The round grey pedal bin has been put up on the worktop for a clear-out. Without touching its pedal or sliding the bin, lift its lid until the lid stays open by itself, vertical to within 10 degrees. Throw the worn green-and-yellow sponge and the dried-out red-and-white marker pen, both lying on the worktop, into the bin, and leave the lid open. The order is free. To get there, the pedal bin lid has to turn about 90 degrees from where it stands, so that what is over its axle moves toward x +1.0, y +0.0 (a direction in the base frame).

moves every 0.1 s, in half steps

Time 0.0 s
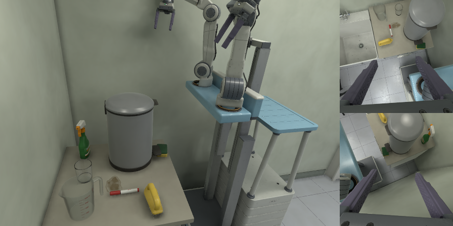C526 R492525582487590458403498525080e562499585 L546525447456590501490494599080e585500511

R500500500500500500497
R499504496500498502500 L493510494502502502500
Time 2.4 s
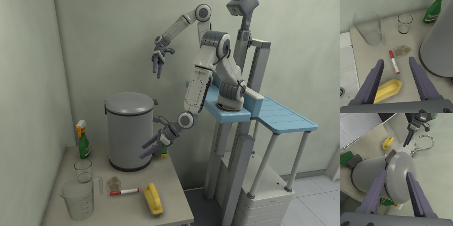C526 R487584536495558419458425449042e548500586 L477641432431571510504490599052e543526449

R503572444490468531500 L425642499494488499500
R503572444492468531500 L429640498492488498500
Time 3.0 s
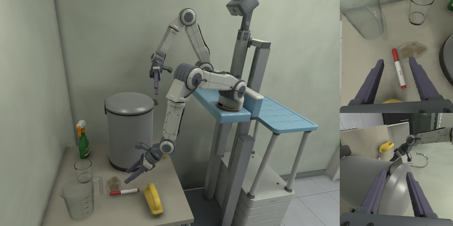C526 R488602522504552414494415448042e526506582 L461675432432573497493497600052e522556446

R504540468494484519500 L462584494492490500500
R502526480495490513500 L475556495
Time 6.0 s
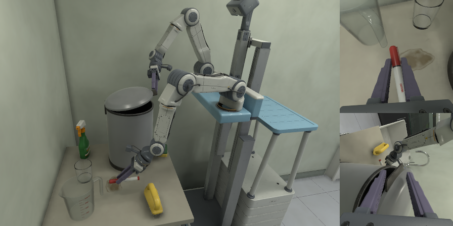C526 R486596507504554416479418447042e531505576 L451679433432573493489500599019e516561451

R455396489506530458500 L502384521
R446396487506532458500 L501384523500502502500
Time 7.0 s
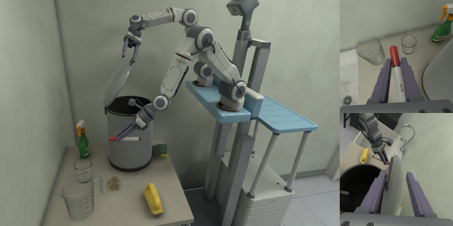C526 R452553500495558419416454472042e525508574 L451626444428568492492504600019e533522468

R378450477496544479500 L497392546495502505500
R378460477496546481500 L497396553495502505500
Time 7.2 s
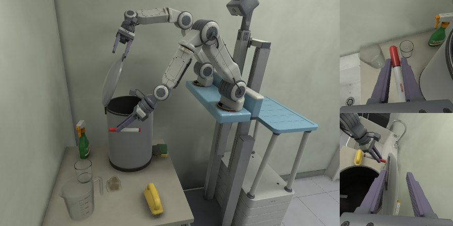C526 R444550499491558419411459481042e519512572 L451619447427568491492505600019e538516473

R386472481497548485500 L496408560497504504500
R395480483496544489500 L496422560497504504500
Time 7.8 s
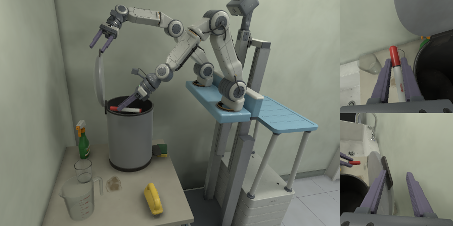C526 R419545495469559426406468514042e507522566 L450601460425565492495507600019e548508483

hold
hold
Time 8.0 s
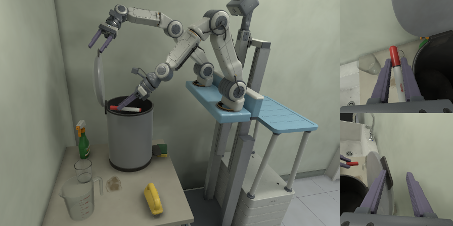C526 R418545494467559426407468516042e507522566 L450600461425565492495507600019e548508483

R500500500
hold
hold
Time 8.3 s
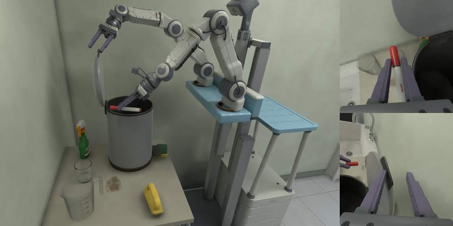C526 R418545494467559426407468516042e507522566 L450600461425565492495507600019e548508483

R508492512498500500532 L499492516
R513482525499502496538 L496484538500504500500
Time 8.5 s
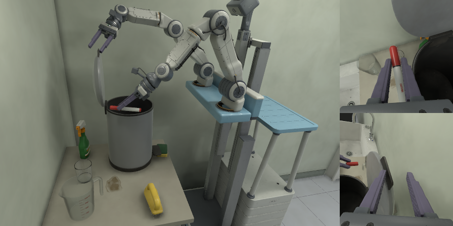C526 R419545495467559426407468516057e507522566 L450600461425565492495507600019e548508484

R524472542496508491500 L491482572502508500500
R530468551493514482500 L488488600504512501500
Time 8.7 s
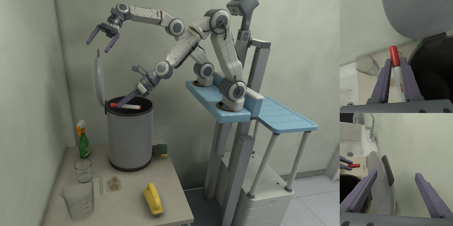C526 R420543497467559426406469517080e509519568 L449599464424565493497507600019e549507486

R539464559489520473500 L488510620507518497500
R546464566486526467500 L492534629507524493500
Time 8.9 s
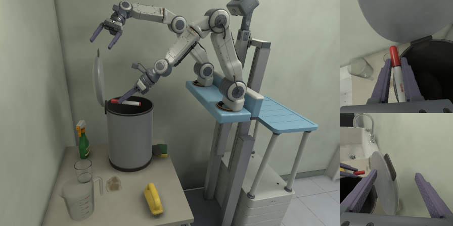C526 R422540501467559426406475522080e513516571 L448598473424565497500505600019e549506489

R556468575485528464500 L502562619508528491500
R564474578484528466500 L512578602506528491500
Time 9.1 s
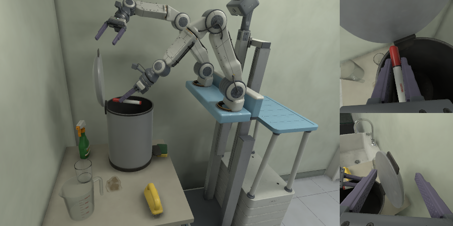C526 R426537507467559426406486530080e519511574 L447601484426567503507503600019e546508491

R569480580489520475500 L517582577504526493500
R570488576 L515576558504524493500
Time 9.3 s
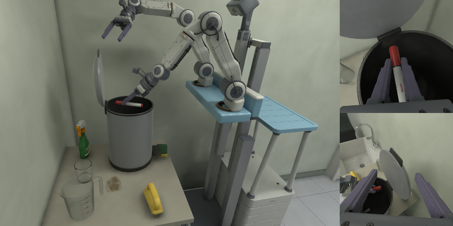C526 R434535516467559426408498540080e526507578 L449610494429569512518501598019e542510492

R561496561 L508564538501520494500
R548500545500500498500 L503550527501516496540
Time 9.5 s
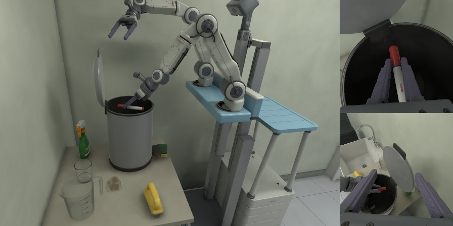C526 R439534522467558426409500541080e533504581 L450616498431570517524500597019e538512492

R529502526 L499532516500510498540
L498520510500506500540
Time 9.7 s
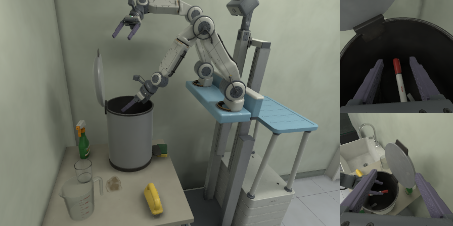C526 R442534525467559426409501541080e536503582 L450619500432571520528500596059e535514491

hold
hold
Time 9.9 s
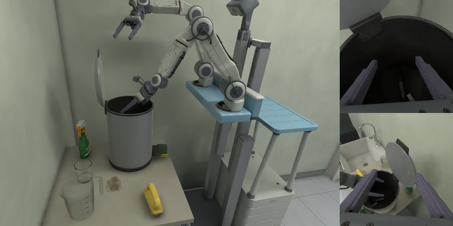C526 R443534525467559426409501541080e536503582 L450620500432571520528500596080e534515491

hold
hold
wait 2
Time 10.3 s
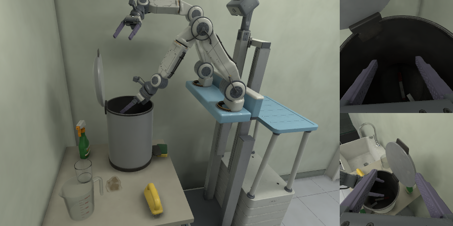C526 R443534525467559426409501541080e536503582 L450621501432571520529500596080e534515491

R507520504500498500500 L504490499
R516546509500494498500 L509480496500498500500
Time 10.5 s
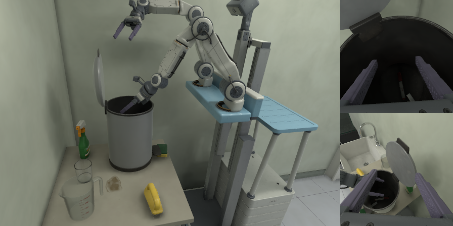C526 R443536525468559426409501540080e536503582 L450620501432571520529500596080e534515491

R531586519500490498500 L517464489500496500500
R542616525502488498500 L522454482502492502500
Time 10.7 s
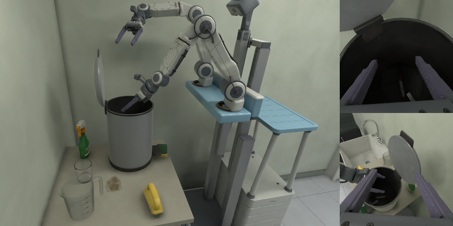C526 R446543527471559425407501537080e537502583 L451617500432571519527500596080e537513491

R551636529502486498500 L528442471502490502500
R555644530502486498500 L532436462501488504500
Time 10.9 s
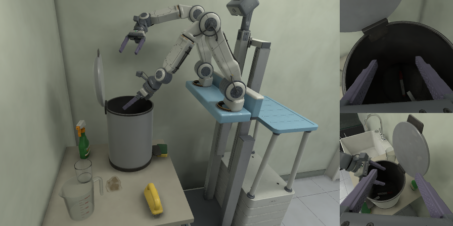C526 R450555529474560424406501534080e539502584 L454612497431570518524500597080e541510491

R557648532502484498500 L536434452499486504500
R557650532502486498500 L537440446499484504500
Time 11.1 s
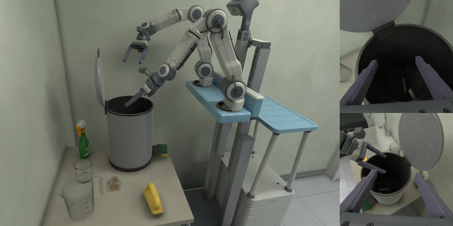C526 R455568532477560423404502529080e538502584 L457606493429569515520500598080e548507491

R559650530502486498500 L539448439499484504500
R559648529502486498500 L540454433502484502500
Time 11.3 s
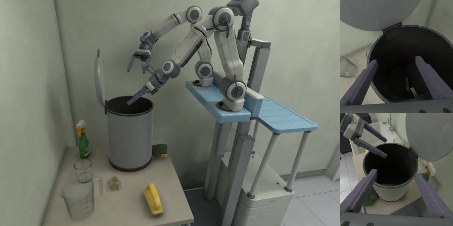C526 R460581535481560423403502526080e535503585 L460601488427568511515500599080e554504490

R562648527502486498500 L541462429502482502500
R560648527502488498500 L542464425502482502500
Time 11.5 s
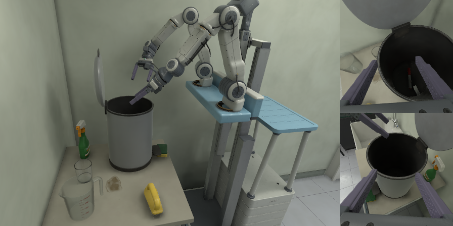C526 R465594537484561422402502522080e531504586 L464598481427567508510500599080e559502490

R562648525502488498500 L542470425500482502500
R563648521504488499500 L542470425500482502500
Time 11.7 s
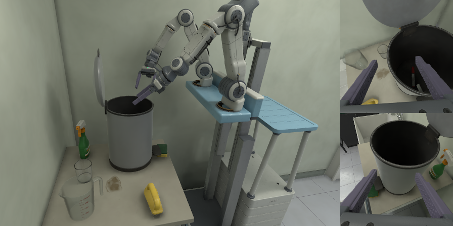C526 R471607539487561422402503519080e524507587 L467595475426567504505500600080e563501489

R564648517504486499500 L539474430500482502500
R565648513504486499500 L535476440500484502500
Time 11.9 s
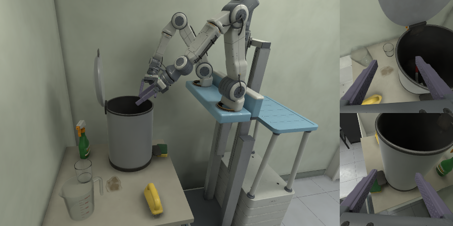C526 R475617540489562422401503516080e516512588 L470594470425566501501500600080e567500489

R565650509502486498500 L526482452500488502500
R564650507502488498500 L519488465500490502500
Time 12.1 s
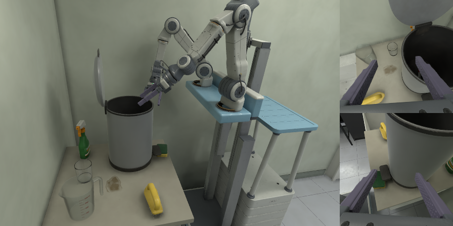C526 R480630541493563422401503512080e506520589 L473592465425566498497500600080e570500490

R565648503502488498500 L510492480
R564648497504488499500 L506496491
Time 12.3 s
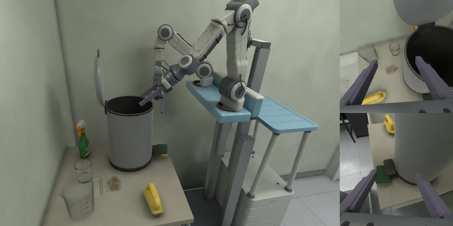C526 R487646542497563422400504508080e497530591 L474591463424565496494500600080e571500490

R563648490504488501500
R560648484505488503500
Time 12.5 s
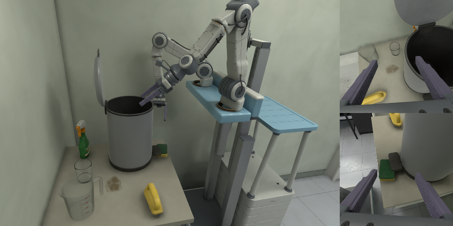C526 R492659541499564423400504504080e489542590 L474591463424565496494500600080e571500490

R554640476505490503500
R543628468505492505500
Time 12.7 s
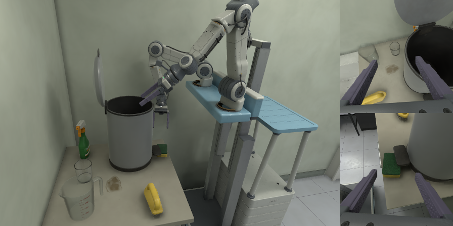C526 R496668539501564424400503502080e483555588 L474591463425565496494500600080e571500490

R528604463503494505500
R515578464503494507500
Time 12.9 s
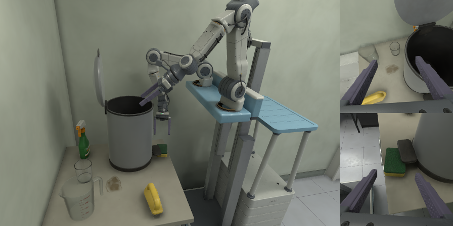C526 R499680535502565424400501499080e480565584 L474591463425565496494500600080e571500490

R507544475
hold
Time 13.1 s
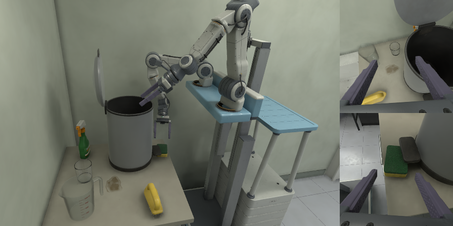C526 R500683533502566425400500498080e479571580 L474591463425565496494500600080e571500490

hold
R500500500
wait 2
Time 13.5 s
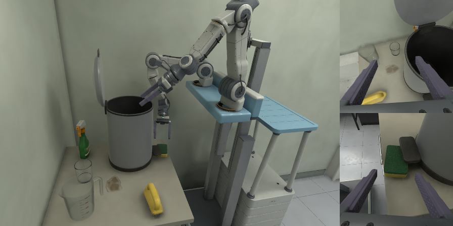C526 R500684533501566425400500498080e479571579 L474591463425565496494500600080e571500490

R501518486
R502534470
